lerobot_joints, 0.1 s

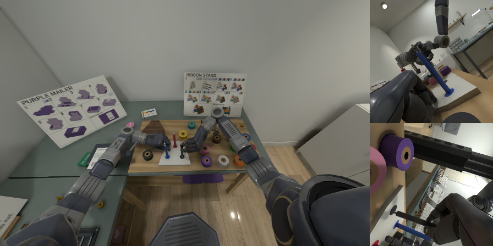R joints 31 44 -52 64 104 -111 -167, 431 -52 116, 8 91 -41, -100 9 1, 1, tips 15 35 125, 17 56 126, 7 45 63, -10 42 56, -22 42 51. L joints 19 46 -52 36 113 -91 -108, 484 24 29, -17 -63 -76, 20 73 -65, 0, tips 21 -44 80, 17 -48 125, 6 -44 75, -10 -40 66, -23 -38 59. Torso joints 582. Base. Camera 110 -12 643, 67 -10 -73, -15 -99 0
{"right_j1.pos": 31.2, "right_j2.pos": 43.6, "right_j3.pos": -51.8, "right_j4.pos": 64.4, "right_j5.pos": 104.1, "right_j6.pos": -110.8, "right_j7.pos": -167.4, "right_grip.pos": 1, "right_thumb_x.pos": 15.3, "right_thumb_y.pos": 34.9, "right_thumb_z.pos": 124.7, "right_index_x.pos": 17.3, "right_index_y.pos": 56.0, "right_index_z.pos": 125.6, "right_middle_x.pos": 6.7, "right_middle_y.pos": 45.4, "right_middle_z.pos": 62.5, "right_ring_x.pos": -9.9, "right_ring_y.pos": 42.2, "right_ring_z.pos": 56.2, "right_little_x.pos": -21.9, "right_little_y.pos": 42.0, "right_little_z.pos": 51.0, "left_j1.pos": 19.5, "left_j2.pos": 46.2, "left_j3.pos": -52.1, "left_j4.pos": 36.3, "left_j5.pos": 113.0, "left_j6.pos": -91.5, "left_j7.pos": -108.3, "left_grip.pos": 0, "left_thumb_x.pos": 21.3, "left_thumb_y.pos": -44.2, "left_thumb_z.pos": 80.1, "left_index_x.pos": 17.1, "left_index_y.pos": -47.8, "left_index_z.pos": 124.5, "left_middle_x.pos": 5.9, "left_middle_y.pos": -43.6, "left_middle_z.pos": 74.7, "left_ring_x.pos": -9.8, "left_ring_y.pos": -40.3, "left_ring_z.pos": 66.0, "left_little_x.pos": -22.7, "left_little_y.pos": -38.5, "left_little_z.pos": 59.4, "t1.pos": 582.0, "forward.pos": 0.0, "left.pos": 0.0, "turn_left.pos": 0.0}

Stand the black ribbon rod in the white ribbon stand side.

{"right_j1.pos": 30.9, "right_j2.pos": 43.8, "right_j3.pos": -51.6, "right_j4.pos": 63.4, "right_j5.pos": 104.6, "right_j6.pos": -111.1, "right_j7.pos": -167.4, "right_grip.pos": 0, "right_thumb_x.pos": 18.5, "right_thumb_y.pos": 51.8, "right_thumb_z.pos": 119.3, "right_index_x.pos": 19.2, "right_index_y.pos": 39.8, "right_index_z.pos": 118.9, "right_middle_x.pos": 6.7, "right_middle_y.pos": 44.6, "right_middle_z.pos": 63.0, "right_ring_x.pos": -10.4, "right_ring_y.pos": 41.7, "right_ring_z.pos": 56.8, "right_little_x.pos": -21.6, "right_little_y.pos": 42.0, "right_little_z.pos": 50.9, "left_j1.pos": 18.7, "left_j2.pos": 46.1, "left_j3.pos": -52.2, "left_j4.pos": 34.8, "left_j5.pos": 112.6, "left_j6.pos": -91.0, "left_j7.pos": -109.3, "left_grip.pos": 0, "left_thumb_x.pos": 21.0, "left_thumb_y.pos": -43.9, "left_thumb_z.pos": 79.8, "left_index_x.pos": 18.3, "left_index_y.pos": -37.8, "left_index_z.pos": 120.2, "left_middle_x.pos": 5.9, "left_middle_y.pos": -43.6, "left_middle_z.pos": 74.7, "left_ring_x.pos": -10.2, "left_ring_y.pos": -40.5, "left_ring_z.pos": 65.6, "left_little_x.pos": -22.7, "left_little_y.pos": -38.5, "left_little_z.pos": 59.3, "t1.pos": 581.3, "forward.pos": -0.1, "left.pos": 0.1, "turn_left.pos": 0.0}
